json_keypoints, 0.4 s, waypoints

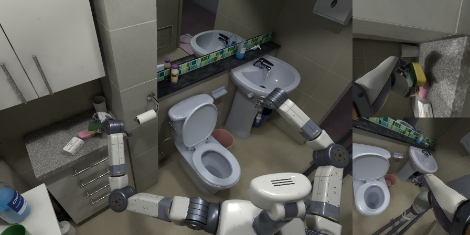R 625 4 196, 0 0 -100, 100 0 0, 96, tips 15 -12 123, 21 106 124, 4 106 125, -13 107 122, -28 104 102. L 407 811 79, -9 69 -72, -95 -27 -14, 43, tips 15 -16 125, 21 -74 125, 4 -74 125, -12 -67 122, -28 -70 109. Camera -265 275 988, 68 12 -72, 23 -97 5
{"right": {"points": [624.8, 3.5, 316.2, 566.8, 3.5, 196.2, 682.8, 3.6, 196.2], "thumb": [14.9, -12.0, 123.1], "index": [21.1, 105.6, 124.2], "middle": [3.9, 106.3, 125.3], "ring": [-12.5, 106.7, 121.6], "little": [-28.1, 104.3, 102.2]}, "left": {"points": [418.1, 728.6, 165.3, 377.5, 802.6, 74.4, 437.4, 819.4, 82.9], "thumb": [15.1, -16.1, 124.6], "index": [21.3, -74.2, 125.2], "middle": [3.6, -73.7, 125.0], "ring": [-12.2, -67.5, 121.6], "little": [-27.5, -69.7, 109.3]}}

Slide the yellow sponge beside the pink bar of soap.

{"right": {"points": [624.8, 3.7, 316.1, 566.8, 3.8, 196.1, 682.8, 3.7, 196.1]}, "left": {"points": [422.9, 709.0, 117.2, 392.9, 786.2, 27.1, 439.3, 796.4, 33.1], "thumb": [15.7, -23.5, 123.8], "index": [21.2, -70.6, 124.9], "middle": [3.7, -71.4, 124.0], "ring": [-12.3, -68.1, 121.6], "little": [-27.5, -70.4, 109.3]}}
